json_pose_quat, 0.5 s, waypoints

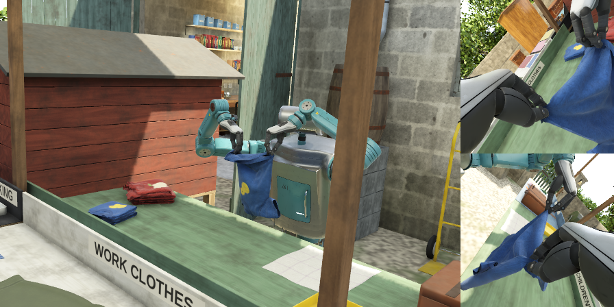R 451 -108 317, 3 17 -98, 20 96 17, 0, tips 16 43 122, 19 58 125, 4 54 124. L 464 100 353, 15 -8 -99, -87 46 -17, 0, tips 18 -43 124, 22 -55 127, 4 -46 122. Base. Camera 1865 1278 718, -69 -69 -20, -72 69 6
{"right": {"position": [0.451, -0.108, 0.317], "rotation": [0.009, 0.100, 0.991, 0.086], "gripper": 0.000, "thumb": [0.016, 0.043, 0.122], "index": [0.019, 0.058, 0.125], "middle": [0.004, 0.054, 0.124]}, "left": {"position": [0.464, 0.100, 0.353], "rotation": [0.045, -0.514, 0.854, -0.073], "gripper": 0.000, "thumb": [0.018, -0.043, 0.124], "index": [0.022, -0.055, 0.127], "middle": [0.004, -0.046, 0.122]}, "base": [0.000, 0.000, 0.000]}

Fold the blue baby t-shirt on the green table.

{"right": {"position": [0.494, -0.108, 0.265], "rotation": [0.010, 0.137, 0.988, 0.075], "thumb": [0.018, 0.064, 0.112], "index": [0.020, 0.039, 0.118], "middle": [0.004, 0.049, 0.121]}, "left": {"position": [0.509, 0.100, 0.294], "rotation": [0.039, -0.527, 0.846, -0.064], "thumb": [0.019, -0.066, 0.112], "index": [0.019, -0.033, 0.117], "middle": [0.004, -0.045, 0.121]}}
